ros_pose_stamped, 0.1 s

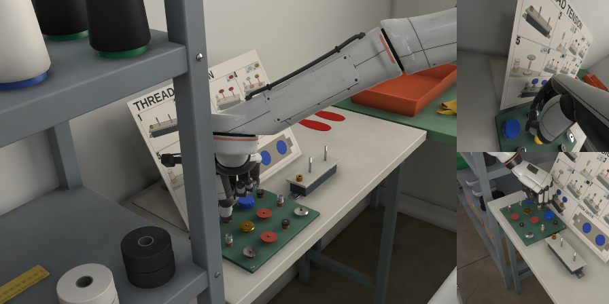R 587 226 31, 1 0 -100, 70 -71 1, 0, tips 25 56 154, 27 74 157, 9 61 104, -14 57 93, -30 56 84. Base. Camera -41 831 656, 62 -62 -48, -72 -69 -5
pose: {position: {x: 0.5869, y: 0.2255, z: 0.0307}, orientation: {x: 0.925, y: 0.381, z: 0.004, w: 0.002}}
gripper: {position: 0.0000}
thumb: {thumb_x: 0.0246, thumb_y: 0.0562, thumb_z: 0.1541}
index: {index_x: 0.0267, index_y: 0.0738, index_z: 0.1566}
middle: {middle_x: 0.0094, middle_y: 0.0615, middle_z: 0.1041}
ring: {ring_x: -0.0137, ring_y: 0.0570, ring_z: 0.0930}
little: {little_x: -0.0304, little_y: 0.0556, little_z: 0.0838}
base: {forward: 0.0000, left: 0.0000, turn_left: 0.000}

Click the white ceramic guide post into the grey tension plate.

pose: {position: {x: 0.5863, y: 0.2250, z: 0.0290}, orientation: {x: 0.925, y: 0.380, z: 0.003, w: 0.001}}
thumb: {thumb_x: 0.0257, thumb_y: 0.0660, thumb_z: 0.1494}
index: {index_x: 0.0288, index_y: 0.0641, index_z: 0.1508}
middle: {middle_x: 0.0093, middle_y: 0.0615, middle_z: 0.0989}
ring: {ring_x: -0.0137, ring_y: 0.0571, ring_z: 0.0896}
little: {little_x: -0.0293, little_y: 0.0556, little_z: 0.0805}
base: {forward: 0.0001, left: -0.0002, turn_left: 0.000}
